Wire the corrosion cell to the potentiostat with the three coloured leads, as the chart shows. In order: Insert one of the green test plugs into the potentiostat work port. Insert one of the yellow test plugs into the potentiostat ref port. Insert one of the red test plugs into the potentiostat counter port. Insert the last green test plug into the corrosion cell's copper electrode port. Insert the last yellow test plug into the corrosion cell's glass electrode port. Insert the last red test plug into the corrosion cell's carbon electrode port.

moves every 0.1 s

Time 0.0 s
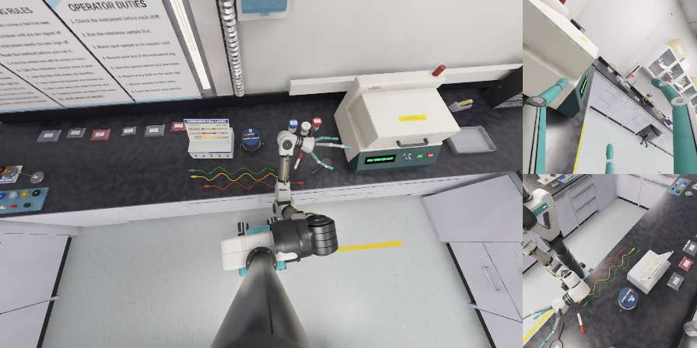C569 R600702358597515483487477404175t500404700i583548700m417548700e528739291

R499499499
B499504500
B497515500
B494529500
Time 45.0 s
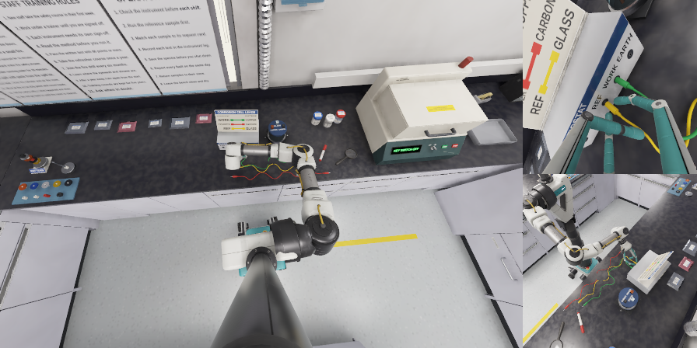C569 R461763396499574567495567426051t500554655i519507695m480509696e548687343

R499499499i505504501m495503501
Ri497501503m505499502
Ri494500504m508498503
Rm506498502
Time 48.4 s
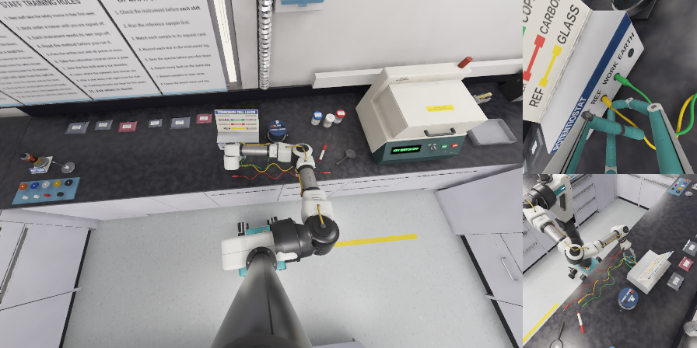C569 R460763396500575566501566425036t500554655i508507696m494507697e547687344

hold
R501497512m520487491
hold
Ri485490495
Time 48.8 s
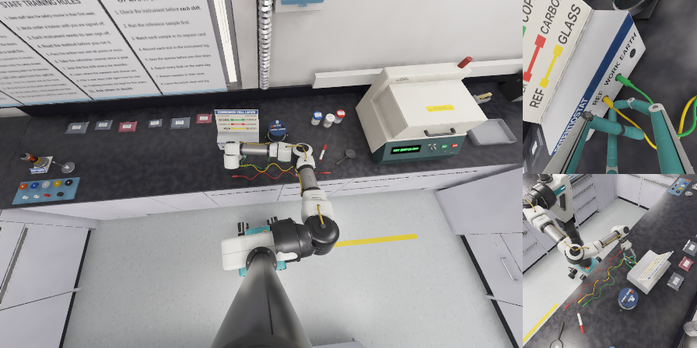C569 R460763396500575566501566425039t500554655i509509697m495509698e547686344

hold
hold
R501499507
R501500503
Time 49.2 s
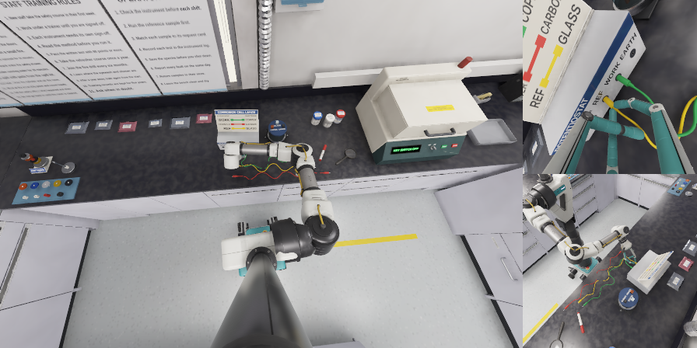C569 R460763396500575566501566425039t500554655i509509697m495510697e547686344

R501501497
R501502492
R501502490
R501501490i485495495m520492492
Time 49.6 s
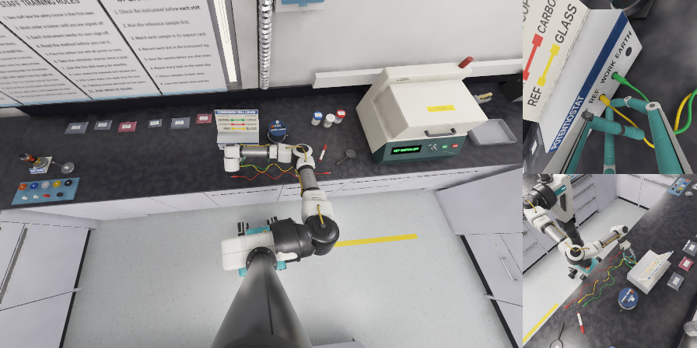C569 R460764393500574567500567426033t500554655i509501697m495501697e548687343

R500500492m519496492
Ri486498495m518499493
R500500496i487499496m517501494
Ri487498496
hold
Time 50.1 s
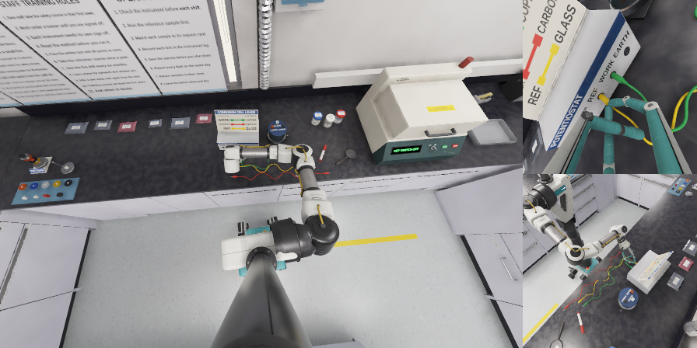C569 R460764392500574567500567426031t500554655i508499697m497499697e548688342

Ri511506500m487508502
Ri508505497m487507501
Rm487507501
Ri506505501m490506501
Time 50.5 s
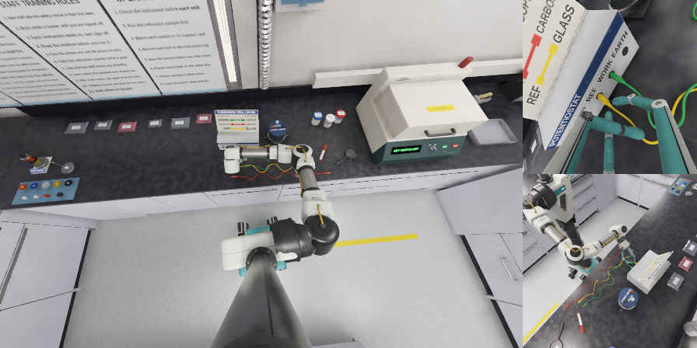C569 R460764391500574567500567426046t500554655i515504694m484507698e547688343

Ri502504504m498503502
Ri500503504m502501502
Ri497501503
Ri498501501
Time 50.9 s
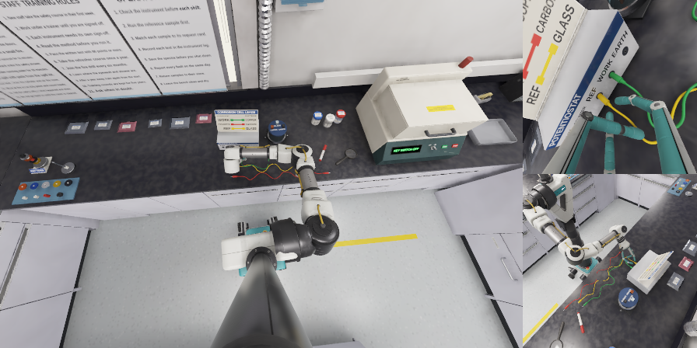C569 R460764391500574567500567426048t500554655i516508699m484509700e547688342

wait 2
R499497497500499499500
R500495495500497499500
R501492491500491499500
R502489488499484499500e525486504
